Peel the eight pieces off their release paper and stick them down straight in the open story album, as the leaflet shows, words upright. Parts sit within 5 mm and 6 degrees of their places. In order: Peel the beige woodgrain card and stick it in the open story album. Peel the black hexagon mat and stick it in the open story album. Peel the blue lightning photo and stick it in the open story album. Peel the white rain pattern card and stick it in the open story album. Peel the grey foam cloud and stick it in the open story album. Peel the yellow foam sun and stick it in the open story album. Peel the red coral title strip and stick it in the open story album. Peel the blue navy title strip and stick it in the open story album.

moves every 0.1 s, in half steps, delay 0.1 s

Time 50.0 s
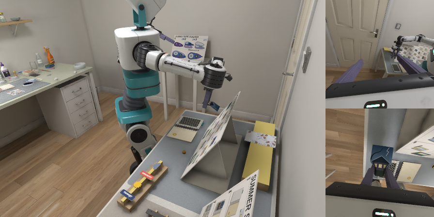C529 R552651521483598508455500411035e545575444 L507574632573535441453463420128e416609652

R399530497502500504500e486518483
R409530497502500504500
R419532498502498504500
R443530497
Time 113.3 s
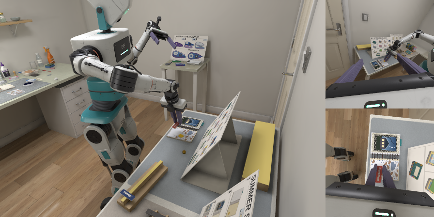C529 R512661495515595527586501450020e462564420 L502575593537535414421463451128e430609654

R507510519501490498500
R502504507
hold
hold
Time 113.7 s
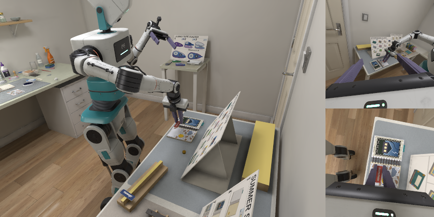C529 R513663499513595528589501455020e466567424 L502575593537536414421463451128e430609654

R500520497
R500538497498500499500
R500544500
R500538500
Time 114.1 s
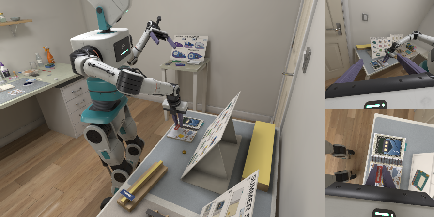C529 R513668499514595528589500455020e466569425 L502575593537536414421463451128e430609654

R500530500
R500520500498500499510
R500510500500500500506
R500504500
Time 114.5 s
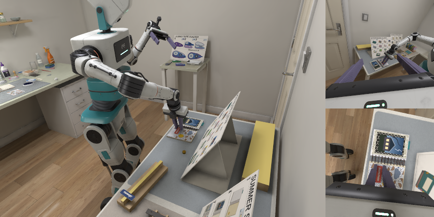C529 R513674499514595527590500455020e467573426 L502575593537536414421463451128e430609654

hold
hold
hold
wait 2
R500492497
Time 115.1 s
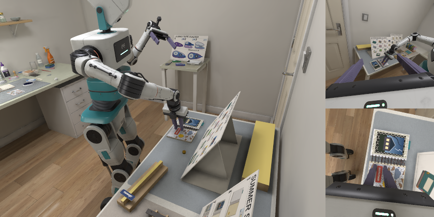C529 R513674499514595528589500455026e466573426 L502575593537536414421463451128e430609654

R498486496500500500474
R498486496
R497492495
R495496493
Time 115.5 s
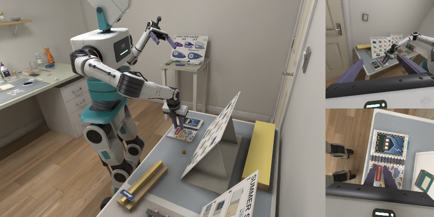C529 R513672498514595528589500455026e466572425 L502575593537535414421463451128e430609654

R495500491
R496504489
R495508491
R495512493
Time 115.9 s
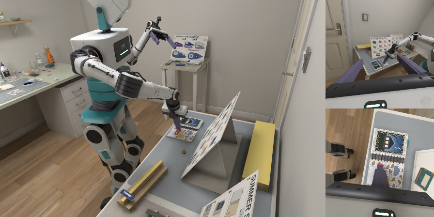C529 R512672496514595528589500455000e465572424 L502575593537535414421463451128e430609654

R498514499
R500510500
hold
hold
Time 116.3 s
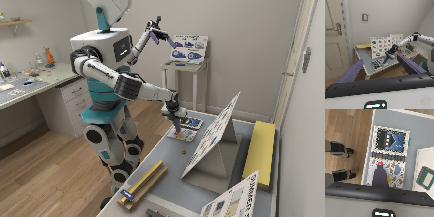C529 R512673495514595528589500455000e464573423 L502575593537535414421463451128e430609654

R498482499500504500500
R496456492500510500533e492468485
R489438473500520500500
R474436447500530500500
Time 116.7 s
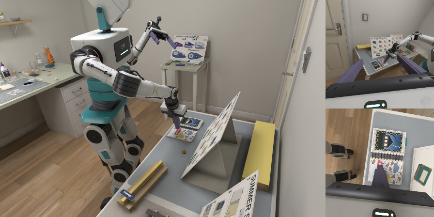C529 R511667494516595527587500450000e463570422 L502575593537535414421463451128e430609654

R463452428500536500500
R460472417500536500500
R458486416502536501500
R458494416500536503500e420494455
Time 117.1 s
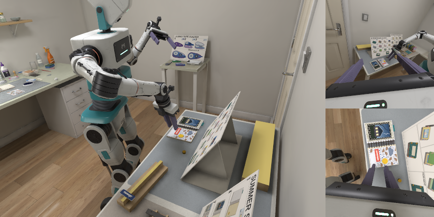C529 R503658478523595522571499429033e449563410 L502575593537535414421463451128e430609654

R458498416499536502500e421490461
R460498417499536502500
R460498420499536502500
R460498420500536500500
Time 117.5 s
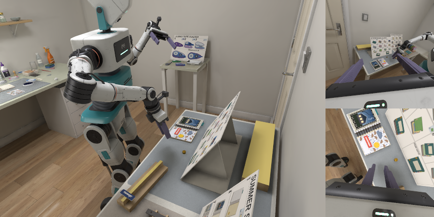C529 R494657460527595515549500413033e431562401 L502575593537535414421463451128e430609654

R460498420500536500500
R460498423499536502500
R461498421499536502500
R460498420500536500500
